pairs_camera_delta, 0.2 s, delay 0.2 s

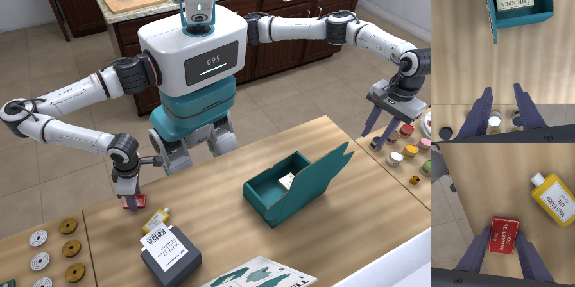R -259 182 920, -10 66 75, 4 75 -66, 47. L 473 -18 859, 1 66 75, -56 -62 55, 40. Base. Camera 826, -1 -66 -75

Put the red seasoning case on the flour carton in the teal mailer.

R: position x=+1 y=-20 z=-23 grip=-3 | base forward=+0 left=+0 turn_left=+0.0
